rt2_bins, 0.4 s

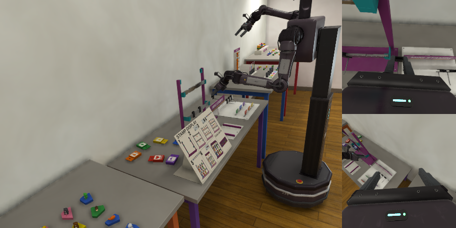R 628 -224 581, 51 54 -66, 75 -66 4, 110. L 576 325 199, 65 7 -76, 8 -100 -2, 23. Base. Camera -366 1824 800, 64 -66 -39, -75 -65 -11

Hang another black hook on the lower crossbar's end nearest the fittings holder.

0 128 129 128 128 128 128 0 124 192 132 130 137 133 252 128 128 128
